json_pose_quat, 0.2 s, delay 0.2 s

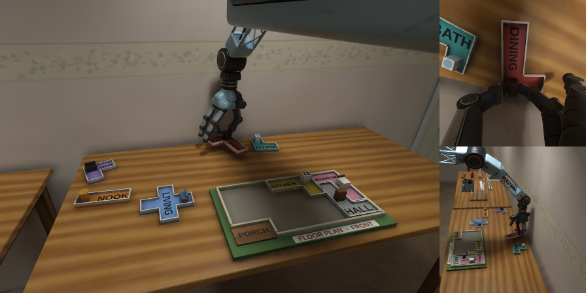R 885 12 71, -1 6 -100, -26 97 6, 13, tips 0 -19 175, 30 106 171, 0 17 177, -30 94 176. Camera -4 286 491, 85 -24 -47, -27 -96 1
{"arm": {"position": [0.885, 0.012, 0.071], "rotation": [0.001, -0.129, 0.991, 0.029], "gripper": 0.013, "thumb": [0.000, -0.019, 0.175], "index": [0.030, 0.106, 0.171], "middle": [0.000, 0.017, 0.177], "ring": [-0.030, 0.094, 0.176]}}

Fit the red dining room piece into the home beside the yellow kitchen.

{"arm": {"position": [0.864, 0.005, 0.110], "rotation": [0.001, -0.102, 0.994, 0.029], "gripper": 0.000, "thumb": [0.000, 0.009, 0.161], "index": [0.030, 0.098, 0.175], "middle": [0.000, -0.024, 0.153]}}
